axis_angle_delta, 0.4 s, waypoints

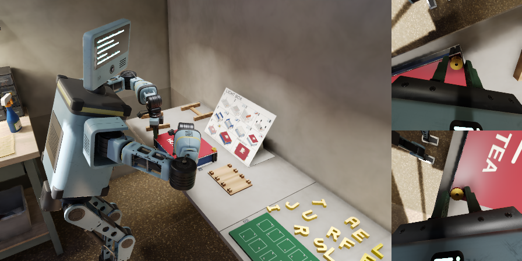R 383 -224 947, -1 25 -97, 86 50 12, 34. L 385 62 948, 0 0 -100, 56 83 0, 35. Base. Camera -193 -1281 1842, 46 73 -51, 85 -53 1

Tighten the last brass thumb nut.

right position: 0.0 0.1 0.0; rotation: -0.01 -0.24 0.97 46.4
left position: 0.0 0.0 0.0; rotation: 0.00 0.00 1.00 46.5; gripper: 4.0
base: 0.0 0.0 0.0
